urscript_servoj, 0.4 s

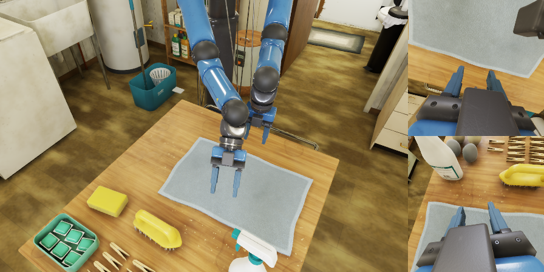R joints -1 54 41 -21 -58 32, 850 -266 130, 61 -29 -74, -43 -90 0, 52. L joints -28 58 42 0 -96 -7, 663 -99 124, 6 -4 -100, -58 -82 0, 52. Torso joints 673. Camera 1285 -427 805, -69 16 -70, 23 97 0
servoj([-0.0225, 0.9428, 0.7165, -0.3674, -1.0097, 0.5620]) # right
rq_move(115) # right
servoj([-0.4928, 1.0151, 0.7336, 0.0077, -1.6798, -0.1190]) # left
rq_move(114) # left
set_torso([0.673])

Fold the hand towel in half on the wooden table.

servoj([-0.0226, 0.9412, 0.7407, -0.3626, -1.0310, 0.5526]) # right
servoj([-0.4937, 1.0231, 0.7354, 0.0079, -1.6912, -0.1180]) # left
set_torso([0.626])
